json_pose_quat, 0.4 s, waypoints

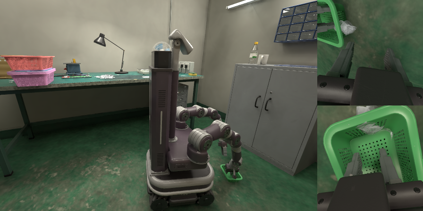R 475 57 20, 9 38 -92, 98 -20 1, 36. L 525 221 82, -1 -49 -87, 30 83 -47, 60. Base. Camera -261 -845 963, 12 94 -32, 99 -13 2
{"right": {"position": [0.475, 0.057, 0.020], "rotation": [0.124, -0.760, -0.618, -0.159], "gripper": 0.036}, "left": {"position": [0.525, 0.221, 0.082], "rotation": [0.033, 0.146, 0.956, -0.252], "gripper": 0.060}, "base": [0.000, 0.000, 0.000]}

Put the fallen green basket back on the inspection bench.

{"right": {"position": [0.469, 0.047, 0.013], "rotation": [0.122, -0.765, -0.615, -0.147]}, "left": {"rotation": [0.032, 0.147, 0.954, -0.258]}}
